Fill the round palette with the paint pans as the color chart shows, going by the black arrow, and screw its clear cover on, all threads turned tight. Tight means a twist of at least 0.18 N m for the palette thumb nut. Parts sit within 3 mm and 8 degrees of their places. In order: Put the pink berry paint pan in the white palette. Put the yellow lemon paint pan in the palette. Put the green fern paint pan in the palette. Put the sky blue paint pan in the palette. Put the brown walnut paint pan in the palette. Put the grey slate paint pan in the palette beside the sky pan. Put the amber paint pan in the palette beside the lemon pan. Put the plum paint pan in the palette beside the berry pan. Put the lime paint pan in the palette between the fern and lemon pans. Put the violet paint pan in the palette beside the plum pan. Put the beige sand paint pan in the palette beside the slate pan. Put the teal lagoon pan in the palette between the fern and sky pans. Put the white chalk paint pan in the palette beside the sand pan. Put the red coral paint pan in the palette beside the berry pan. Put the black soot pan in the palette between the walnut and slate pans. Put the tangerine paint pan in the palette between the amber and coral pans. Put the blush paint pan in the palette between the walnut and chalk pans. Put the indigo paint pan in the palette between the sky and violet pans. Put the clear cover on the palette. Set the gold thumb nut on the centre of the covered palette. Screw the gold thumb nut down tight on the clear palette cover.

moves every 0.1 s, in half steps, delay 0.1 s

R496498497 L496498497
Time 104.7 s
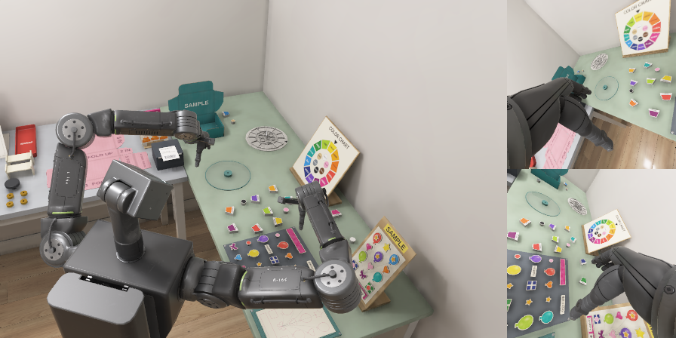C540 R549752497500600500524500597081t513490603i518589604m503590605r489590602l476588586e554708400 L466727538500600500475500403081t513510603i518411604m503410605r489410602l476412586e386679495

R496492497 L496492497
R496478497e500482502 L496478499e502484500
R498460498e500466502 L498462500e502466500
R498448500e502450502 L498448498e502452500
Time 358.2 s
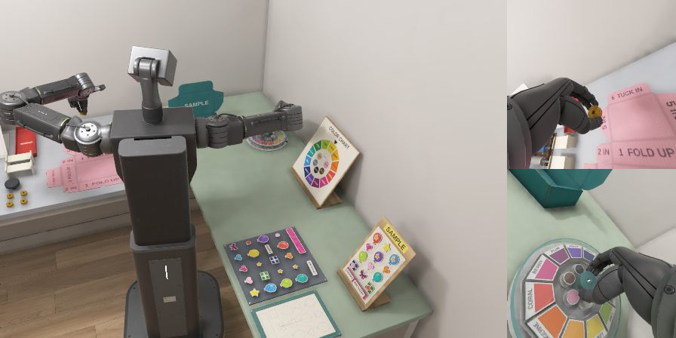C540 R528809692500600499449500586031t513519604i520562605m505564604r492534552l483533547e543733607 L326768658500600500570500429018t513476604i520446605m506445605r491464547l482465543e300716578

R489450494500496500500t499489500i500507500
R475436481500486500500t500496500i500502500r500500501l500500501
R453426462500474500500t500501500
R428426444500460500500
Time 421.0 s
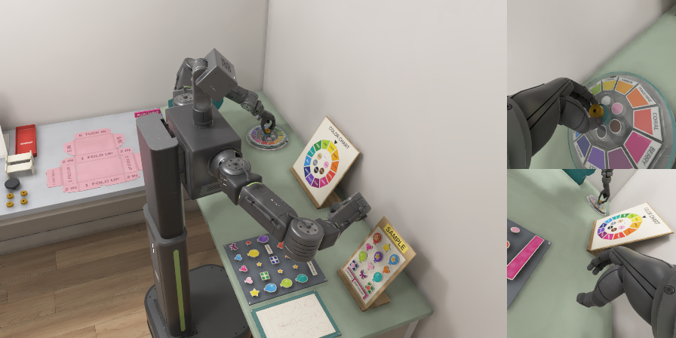C540 R584788526500600500487500599044t512511605i520568605m505568605r492534555l482533550e541728450 L527806693501600500410501457017t512476604i520445605m505449604r491465547l482465543e439728681

hold
Lt498475490
hold
L501500496t499487496i500508498m500502499
L501496496t500501500i500501500m500500499
L501494496i500499500m500499500
Lt499501500i500498500m500498500
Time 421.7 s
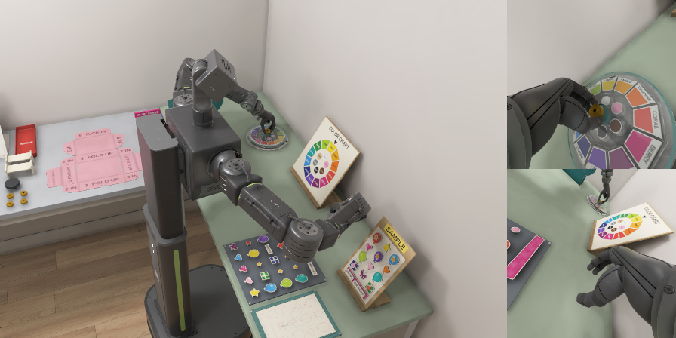C540 R584788526500600500487500599044t512511605i520568605m505568605r492534555l482533550e541728450 L527806693501600500409501458018t513477604i520444605m504449604r492464547l482465543e439728681

Lt499501500i500498500m500498501
L499496496500502500500t499502500i500497500m500497500
L498494498t500508500i500492500m501489501r500502502l500501502
L498490498t500508500m501486500r500501503
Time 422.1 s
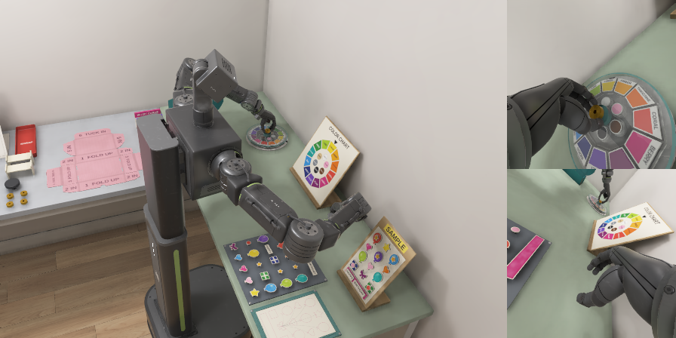C540 R584788526500600500487500599044t512511605i520568605m505568605r492534555l482533550e541728450 L528806693501600500409501459023t512480605i519442605m504446605r492464547l482465543e439728681

L498484500m501489500r500502506l501502504
L498478500m500496500r500500504l500501502
L498468498r500500502
L496456497r500500502l500500501
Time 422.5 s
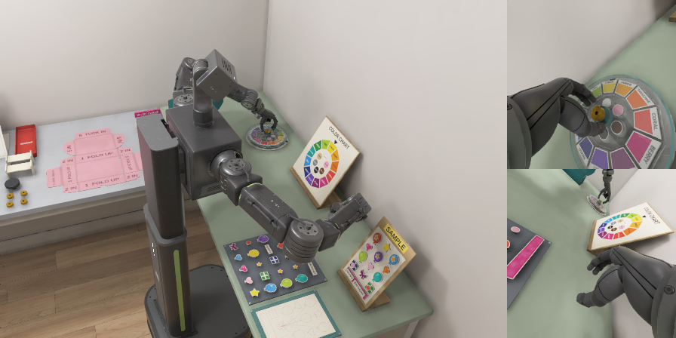C540 R584788526500600500487500599044t512511605i520568605m505568605r492534555l482533550e541728450 L528804693501600500409501459041t512487605i520435605m505433605r492466552l482467547e438727681

L491440486m500501500
L483424466
L470414445t500499500r500500502l500500501
L460414426l500500501
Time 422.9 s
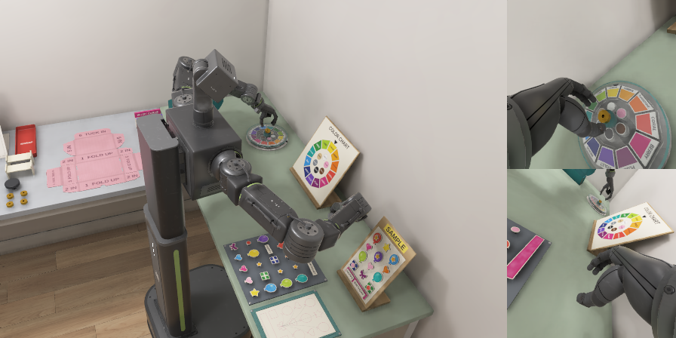C540 R584788526500600500487500599044t512511605i520568605m505568605r492534555l482533550e541728450 L527795691501600500409501459041t512488605i520435605m505434605r492466554l482467547e434726680

L457422422l500500501
L458436426l500500501
L469454445
L480472467l501500501
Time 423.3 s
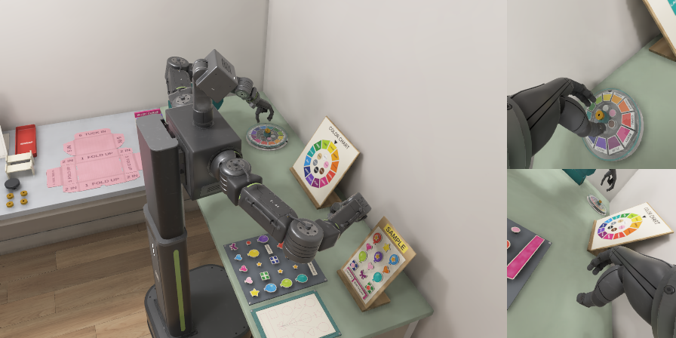C540 R584788526500600500487500599044t512511605i520568605m505568605r492534555l482533550e541728450 L520782679501600501409501459040t512487605i520435605m505434605r492466555l482467549e425725678

L491488486
hold
hold
hold
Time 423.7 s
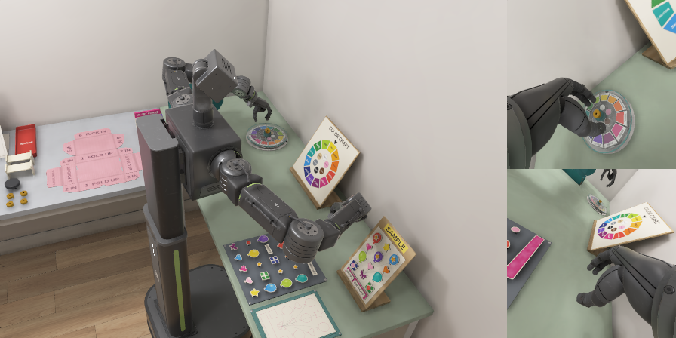C540 R584788526500600500487500599044t512511605i520568605m505568605r492534555l482533550e541728450 L518779675501600500409501459040t512487605i520435605m505434605r492466555l482467549e422726678

hold
hold
hold
hold
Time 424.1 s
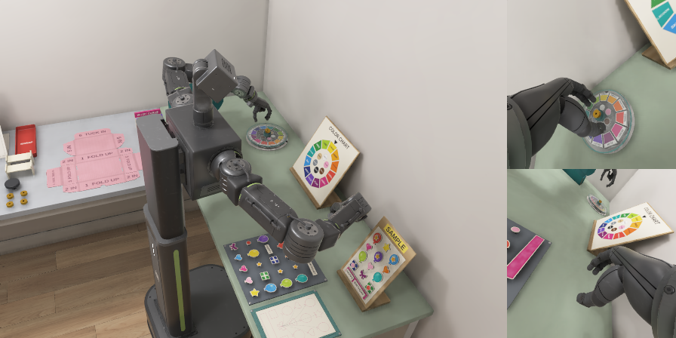C540 R584788526500600500487500599044t512511605i520568605m505568605r492534555l482533550e541728450 L518779675501600500409501459040t512487605i520435605m505434605r492466555l482467549e422726678

hold
hold
hold
hold
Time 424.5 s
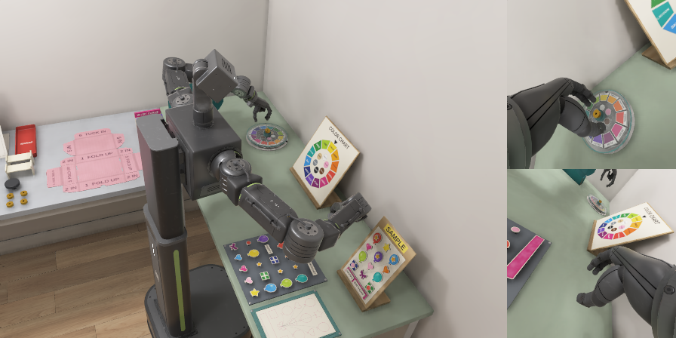C540 R584788526500600500487500599044t512511605i520568605m505568605r492534555l482533550e541728450 L518779675501600500409501459040t512487605i520435605m505434605r492466555l482467549e422726678

done
